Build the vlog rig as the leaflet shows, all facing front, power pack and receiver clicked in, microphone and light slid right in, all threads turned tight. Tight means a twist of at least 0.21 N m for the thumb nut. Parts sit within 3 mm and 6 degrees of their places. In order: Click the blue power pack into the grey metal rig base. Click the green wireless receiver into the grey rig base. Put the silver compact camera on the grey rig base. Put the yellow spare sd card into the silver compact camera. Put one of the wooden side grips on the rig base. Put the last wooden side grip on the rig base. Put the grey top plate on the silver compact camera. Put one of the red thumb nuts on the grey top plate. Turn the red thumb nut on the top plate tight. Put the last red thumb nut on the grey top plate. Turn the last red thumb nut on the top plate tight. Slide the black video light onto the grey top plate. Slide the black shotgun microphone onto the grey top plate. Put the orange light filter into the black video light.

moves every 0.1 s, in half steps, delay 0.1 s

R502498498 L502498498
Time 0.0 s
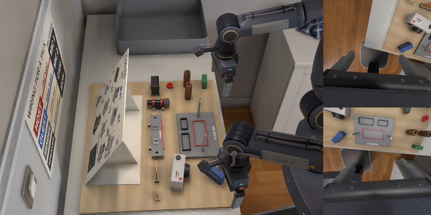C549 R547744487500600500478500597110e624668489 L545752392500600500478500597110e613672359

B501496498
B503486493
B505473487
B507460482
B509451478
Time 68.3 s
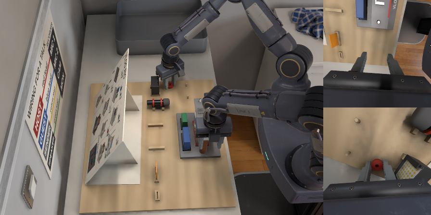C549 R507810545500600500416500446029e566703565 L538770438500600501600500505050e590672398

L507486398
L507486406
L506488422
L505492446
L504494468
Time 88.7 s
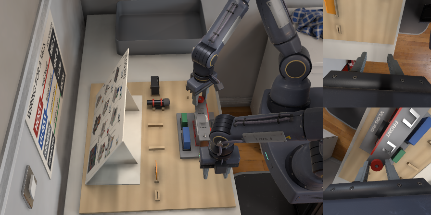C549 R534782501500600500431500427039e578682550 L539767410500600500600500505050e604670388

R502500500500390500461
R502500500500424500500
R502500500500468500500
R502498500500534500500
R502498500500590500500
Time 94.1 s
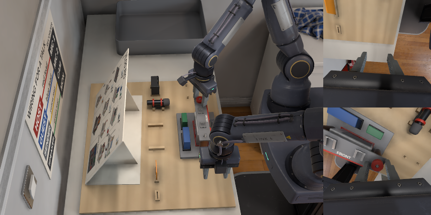C549 R534783500500600500435500576039e581676541 L539767410500600500600500505050e604670388

R502498500500382500500
R502500502500382500500
R502500500500382500500
R502498500500384500500
R502498500500382500500
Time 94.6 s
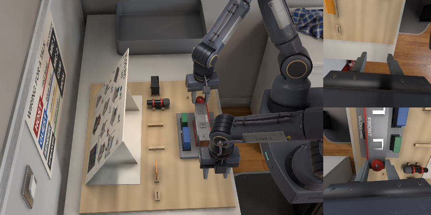C549 R534783501500600500403500475039e579679547 L539767410500600500600500505050e604670388

R502500500500380500500
R502500500500382500500
R502498500500380500500
R502498500500388500461e487526525
R502500500500424500500
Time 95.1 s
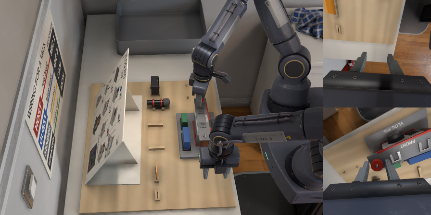C549 R534782501500600500482500402039e577684553 L539767410500600500600500505050e604670388

R502500500500460500500
hold
R502498500500496500500
hold
hold
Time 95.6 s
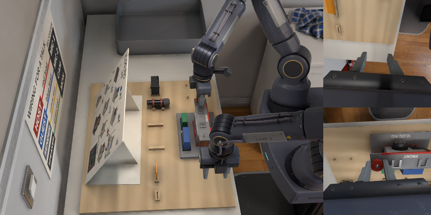C549 R534783501500600500510500400029e575687556 L539767410500600500600500505050e604670388

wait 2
R502498500500548500500
R502498500500596500500
R502500500500612500500
R502500500500614500500
R502500500500614502500
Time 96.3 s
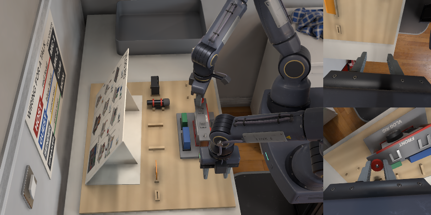C549 R534783501500600500454500411029e577683552 L539767410500600500600500505050e604670388

R502500500500614502500
R502498500500614500500
R502498500500616500500
R502498500502612500500
R502498500502614500500e503490484
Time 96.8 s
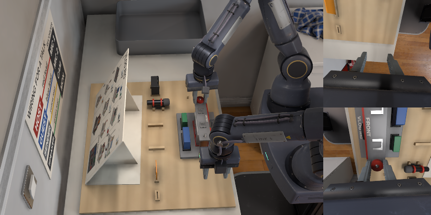C549 R534783501500600500400500499029e579679546 L539767410500600500600500505050e604670388

R502498500500616502500
R502498500500614502500
R502498500502612500500
R502498500502610500500
R502498500502584500500
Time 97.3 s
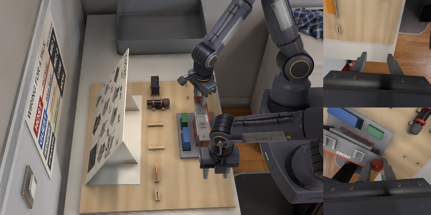C549 R534783501500600500452500588029e581676541 L539767410500600500600500505050e604670388

R502498500502562502500
R502498500502550502500
R502498500500544500500
R502498500500544500500
R502498500500546500500
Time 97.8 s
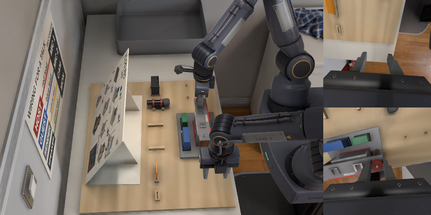C549 R534783501500600500511500599029e582674538 L539767410500600500600500505050e604670388

R502498500500546500500
R502498500500546500500
R502498500500546500500
R502498498500544500500
R502498498500546500500
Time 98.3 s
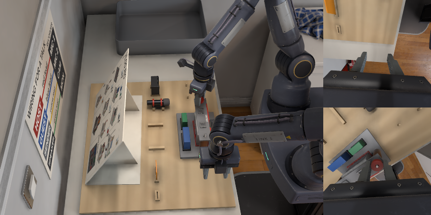C549 R534783501500600500552500585029e583673535 L539767410500600500600500505050e604670388

R502498498500546500500
R502498498500546500500
R502498498502544500500
R502498498502546500500
R502498498500546500500
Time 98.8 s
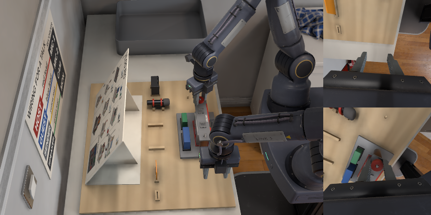C549 R534783501500600500583500556029e584672532 L539767410500600500600500505050e604670388

R502498498500534500500e498502500
R502498500500482500500e498502502
R502498500500472500500
hold
hold
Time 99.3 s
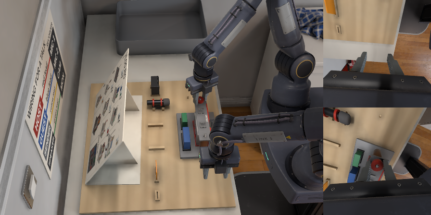C549 R534783501500600501588500547028e584672532 L539767410500600500600500505050e604670388

hold
R502498500500512500500
R502498500500524500500
R502498500500522500500
hold
hold
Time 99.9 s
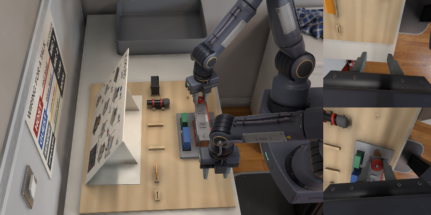C549 R534783501500600501592500538028e584672531 L539767410500600500600500505050e604670388

R502498500500504500510
hold
hold
hold
hold
hold
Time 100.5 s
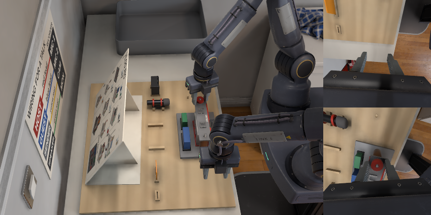C549 R534783501500600501593500537038e584672531 L539767410500600500600500505050e604670388

R500496502500500500500
R494474506500496500500
R483456511504490502515
R452472530508476504500
R419498550514462507500
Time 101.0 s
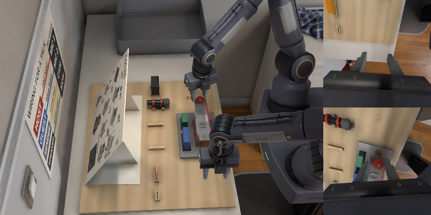C549 R532778502499600502592500540038e586671532 L539767410500600500600500505050e604670388

R405518559516456509500
R405524559513454511500
R405524557513456513500
R403524557513456515500
R403524555511454517500
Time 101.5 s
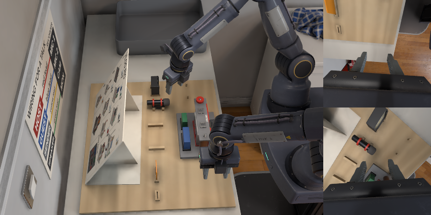C549 R507781517488599512569499572053e574677532 L539767410500600500600500505050e604670388

R403524555509454516500
R401524555509454516500
R403524553507454518500
R405522551505454518500e463556550
R403522551503456518500
